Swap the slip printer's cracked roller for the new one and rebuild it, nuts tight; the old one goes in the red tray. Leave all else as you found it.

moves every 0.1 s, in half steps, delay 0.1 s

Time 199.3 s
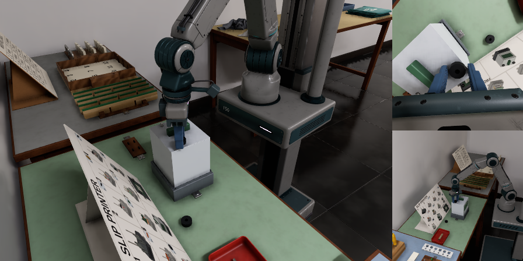C533 R488607398500600500508500400036e536499453

R501500502500380500500
R498500501500380500500
R500500500501380502500
R500500500503380501500
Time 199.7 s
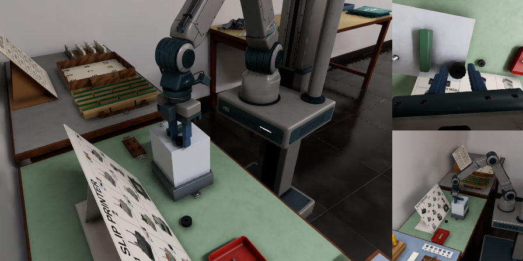C533 R488607398500600500580500440036e532499456

R500500500502382499500
R500500500500382500500
R498500501500380500500
R500500500500380500500
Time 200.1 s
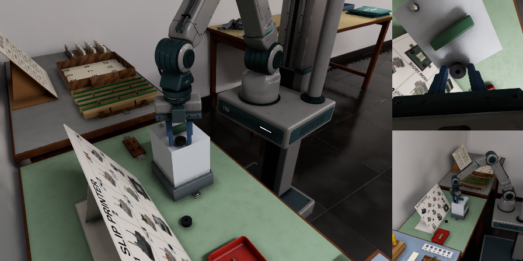C533 R488607398500600500598500518036e528499459

R500500500500380500500
R500500500500380500500
R501500502501380502500
R500500500501382502500
